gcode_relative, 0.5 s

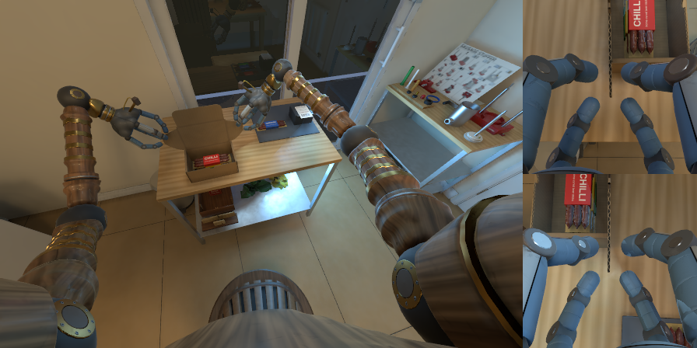R 830 -9 195, -10 65 -76, 78 -42 -46, 41, tips 0 -30 179, 31 0 179, 0 31 179, -31 0 179. L 775 354 195, 10 -65 -76, -63 -63 45, 42, tips 0 30 179, 31 0 179, 0 -31 179, -32 0 178. Base. Camera 112 -8 756, 58 -8 -81, -13 -99 0

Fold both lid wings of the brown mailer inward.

T1 G91 G1 X-1.8 Y9.8 Z-11.9 A0.0 B0.0 C0.0 S21.7
T1 M100 (thumb) 0.0 7.8 0.1
T1 M100 (index) -8.6 0.0 0.3
T1 M100 (middle) 0.0 -8.6 0.3
T1 M100 (ring) 8.5 0.0 0.3
T2 G91 G1 X1.0 Y-9.8 Z-11.1 A0.0 B0.0 C0.0 S23.8
T2 M100 (thumb) 0.0 -7.9 0.1
T2 M100 (index) -7.1 0.0 0.2
T2 M100 (middle) 0.0 7.1 0.2
T2 M100 (ring) 5.6 0.0 0.1
